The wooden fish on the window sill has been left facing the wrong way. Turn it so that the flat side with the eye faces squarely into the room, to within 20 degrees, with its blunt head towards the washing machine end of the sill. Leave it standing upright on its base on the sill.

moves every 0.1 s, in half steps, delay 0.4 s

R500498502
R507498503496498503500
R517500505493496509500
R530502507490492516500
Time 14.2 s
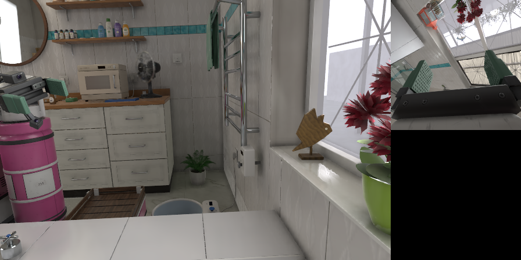C512 R416506389593513465538471588094e357500427

R538502512485488523500
R545504515482484525500
R549506517480482527500
R551506516478480528500
R551504516478480528500
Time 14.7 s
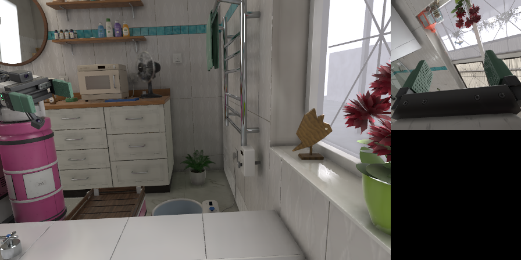C512 R421506390593520468535481592094e362498427

R549504517478478526500
R551504516478476526500
R551506516475476524500
R551504516475476524500
R551504516477476522500
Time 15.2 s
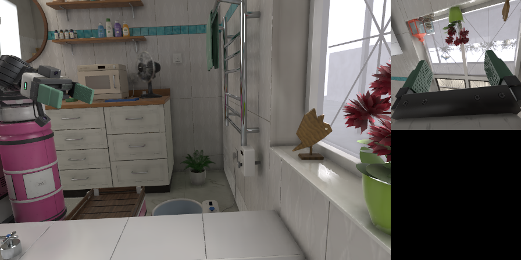C512 R434508394590537479520507598094e375492425

R551504516477474520500
R551504516477474520500
R551504516477472520500
R551504514477472518500
R551504514477472518500
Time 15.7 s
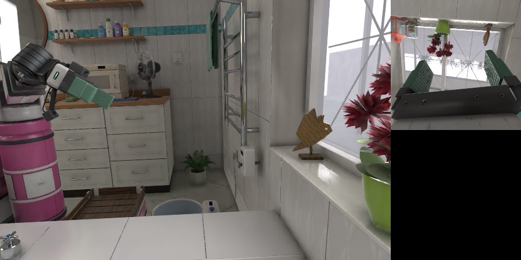C512 R447510398585552488495530595094e389488423

R551502516476470516500
R551502516478470516500
R551502516478470514500
R551504516478470514500
R553504516478468512500
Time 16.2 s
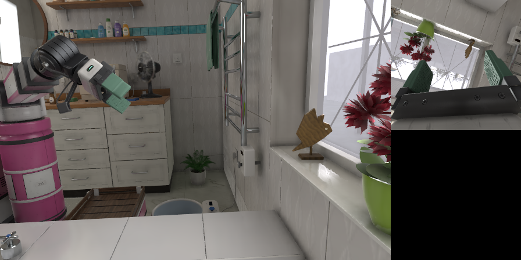C512 R460511402577564496467546582094e405484421

R553502514478468512500
R551502516478468512500
R551502516478468512497
R551502516479466509500
R553502516479466507500
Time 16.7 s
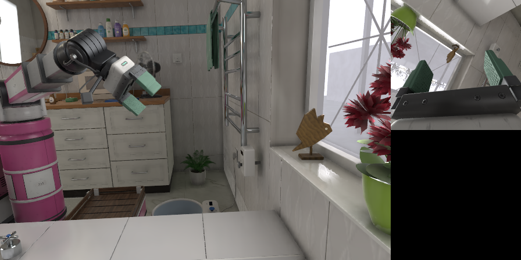C512 R473513406569572502441555559094e421481421

R553504516479466507500
R553504514479466507495
R553502516481466507500
R551502514481466507497
R551502514481464505500
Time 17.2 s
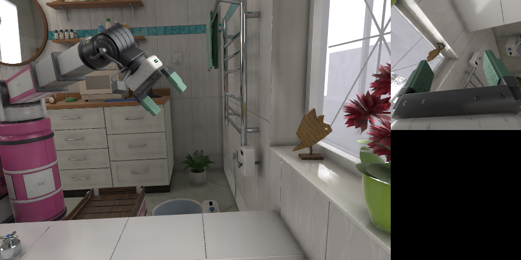C512 R487514410561579507423558527091e437480421

R553502514481464505497
R553502514480464503500
R553502516482464503500
R553502516482464503500
R555502516482464503495
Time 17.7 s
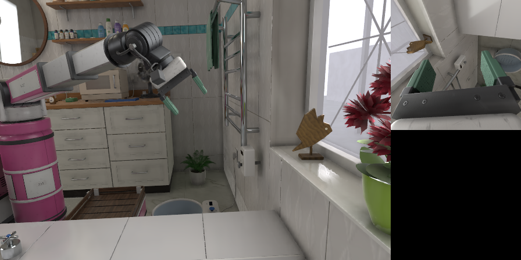C512 R501515413553584511417554488080e453478422

R555502516482464501500
R555502516484464501497
R555500516484464501500
R555500516484462501497
R555502516484462499500
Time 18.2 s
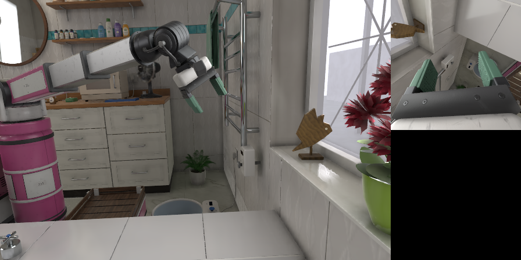C512 R514516417548587513424549456075e469478423

R553502514484462499497
R555502516484462499500
R557502515486462498500
R557502515485464496500
R555502516485464496495
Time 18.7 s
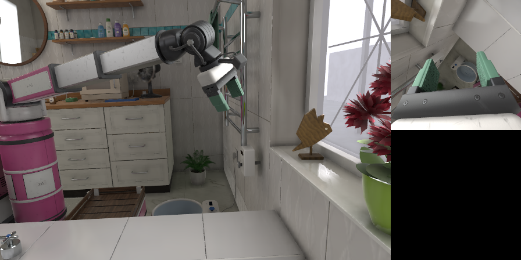C512 R528517421544589515444540427066e485478425

R555502516485462496500
R555502516485462496497
R555502516485462496500
R557502515487462494500
R557502515487462494500
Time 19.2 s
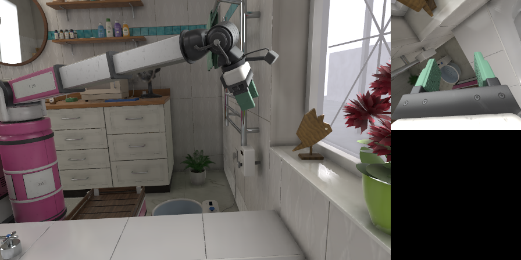C512 R542518424540590517473530408061e500478427

R557500515487462494496
R557500517487462494500
R557500515487462494500
R555502516487462494500
R553502514487464494500
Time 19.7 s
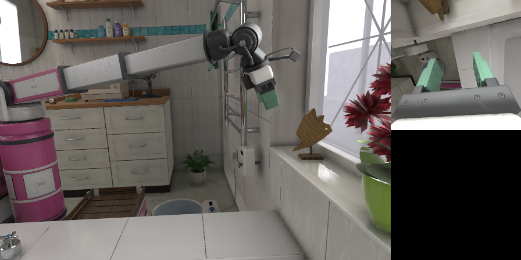C512 R558519429538590520511517402054e516478429

R551502514489466494500
R547500513491468493500
R538500512491472493500
R528500508493480495500
R517498505495488497500
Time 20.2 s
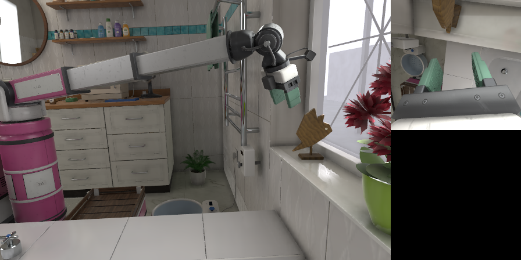C512 R571520432536591521540506408054e530479431

hold
hold
hold
R500498500
hold
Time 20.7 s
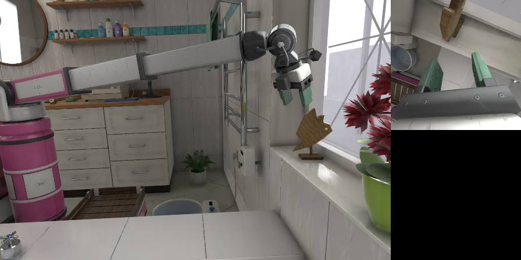C512 R577520434536591523554500416054e537479432

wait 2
R509498507500508500500
R518498511500516502500
R527498518500526502500
R534500521500532500500
R539500526498538500500
R541502526498540502500
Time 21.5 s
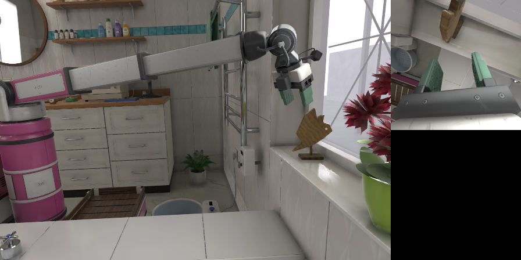C512 R579520435537591521549500413054e538479433

R541500526500540502500
R541502526500538500500
R538504524500536500500
R534512523498534500500
R525524516498526500500
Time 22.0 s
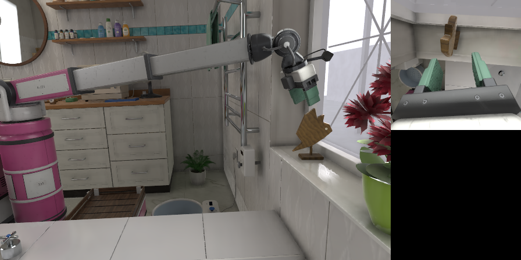C512 R590521441541591507515500401054e545480444

R516538510500516500500
R507548505500508500500
R503552504
R500548502
R500540500
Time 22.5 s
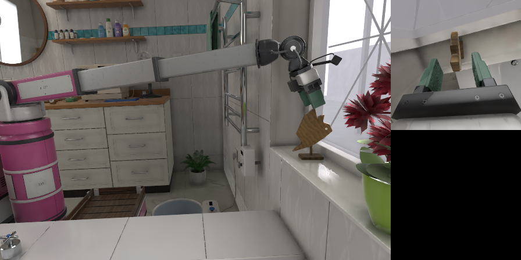C512 R596526445541591497493500400054e552484453

R500528502
R500518502
R500510502
R500504500
hold
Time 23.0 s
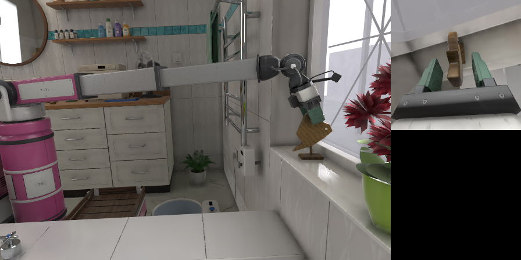C512 R597538445541591496492500400054e553495454

R500500500500500500460
R500498500500500500460
R500498500500500500460
R500498502500500500476
hold
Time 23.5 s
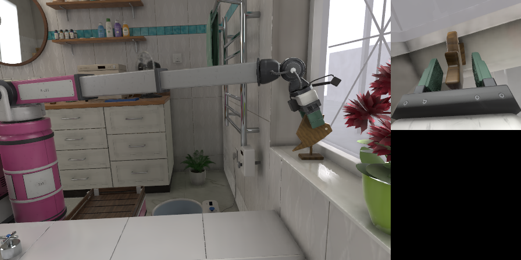C512 R597540445541591496492500400040e553497454

hold
R498494500
R496488501
R496484501
R496482501
R496486501
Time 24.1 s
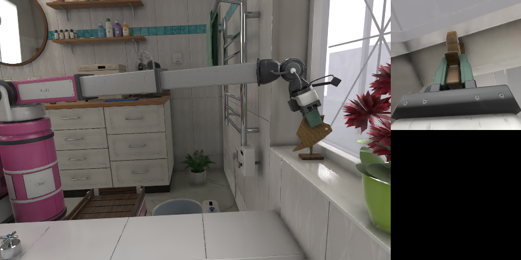C512 R597540446541591496492500400018e553497454

R496490501
hold
R500496500
hold
R500496500500504500500
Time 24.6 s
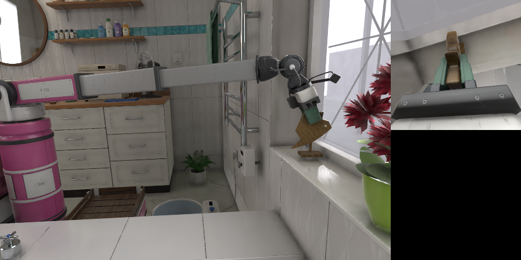C512 R596537446541591496492500400018e552494454

R498496498500512500500
R497496496500520500500
R495494495500528500500
R493494493500534500500
R491494493500538500500
R491494491498538500500
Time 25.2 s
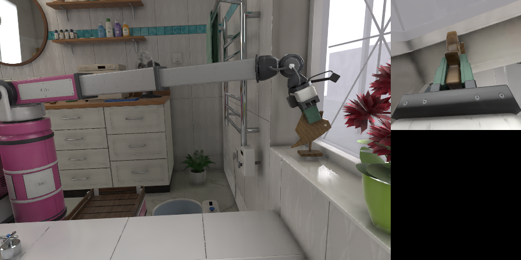C512 R595536445540591494486500401018e551494455

R491494491498540500500
R493494491500540500500
R493494493500540500500
R494496491500538500500
R497496492500538500500
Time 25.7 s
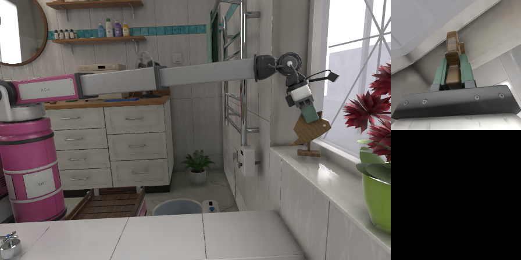C512 R593536443537591482457500410018e551493459

R497498492500540500500
R499498492498540500500
R499498492500540502500
R501498494500538502500
R501498494500538500500
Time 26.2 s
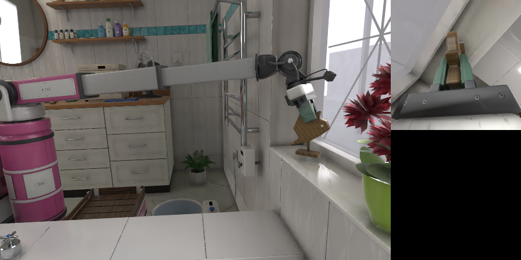C512 R592535441528591471428500431018e554493461

R503500493498538500500
R505502495500540500500
R507502495500540500500
R507502495500536500500
R507504495500532500500
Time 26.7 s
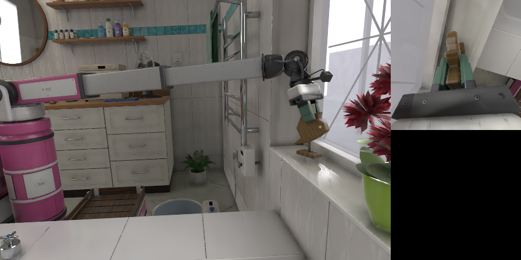C512 R592535439516591463408500460018e560493463

R506506497500526500500
R504510497500516500500
R502510498500508500500
R500510500
R500506500
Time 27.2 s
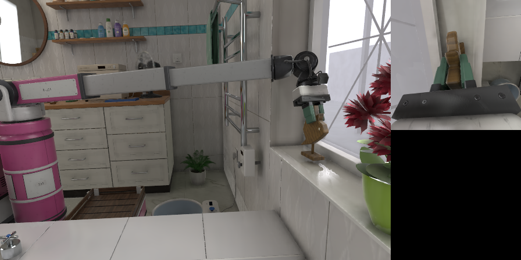C512 R594537437504592460400500491018e568494462

R500504502
hold
hold
R500500500500500500536
hold
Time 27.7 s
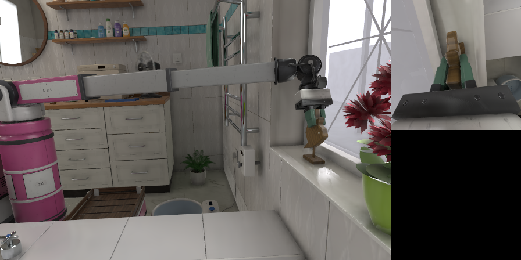C512 R594540437501591460400500497018e569497462

hold
hold
hold
hold
R500490500
R500474500
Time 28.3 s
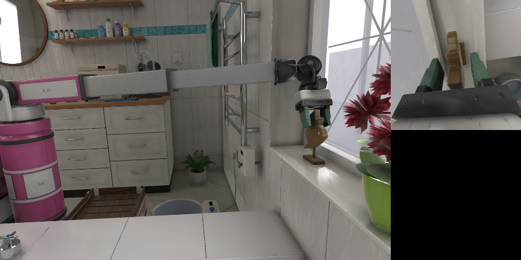C512 R594540437501591460400500497054e569497462

R498456500
R498440502
R494430501500498498500
R484428501502494498500
R465438499503490493513
R445448501504484489500
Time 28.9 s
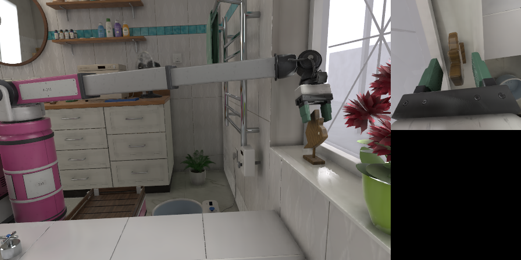C512 R594532437501591460400500497054e569490462

R427462501504478487526
R413468500506474485500
R411472500507472483512
R415476499507474483500
R429482501504478487500
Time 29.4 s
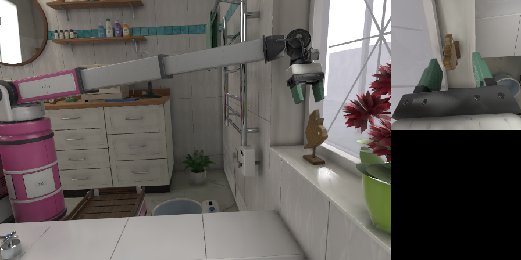C512 R583518437512592463401507485080e553477461

R447484500503484491500
R467490499503490493500
R486494500
hold
hold
